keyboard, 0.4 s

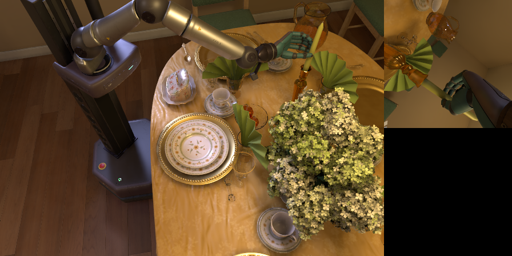R 367 736 803, 96 5 -29, 29 7 96, 13, tips 15 32 124, 21 60 125, 5 60 125, -12 57 122, -28 58 109. Camera 1080, -6 83 56, 100 7 0

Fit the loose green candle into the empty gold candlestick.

> w1 x13 thumb 1 1 1 middle 1 1 0
